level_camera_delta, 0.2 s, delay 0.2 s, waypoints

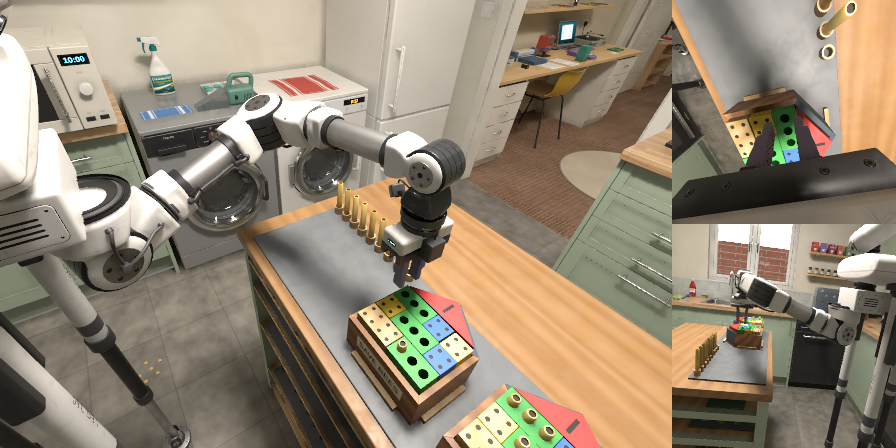R 146 457 419, 0 100 0, 84 0 54, 27. Base. Camera 606, 2 63 78, 100 -4 0

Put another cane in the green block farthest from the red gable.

R525504641500501500500 B500500500
